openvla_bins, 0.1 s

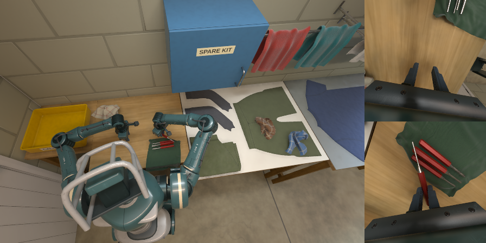R -140 84 1126, -3 49 87, -54 73 -42, 14. L -355 99 1065, -4 49 87, 10 87 -49, 34. Base. Camera 1080, 2 -49 -87

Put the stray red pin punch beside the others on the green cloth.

130 132 126 128 141 151 22 128 128 128 128 128 128 80 128 128 128
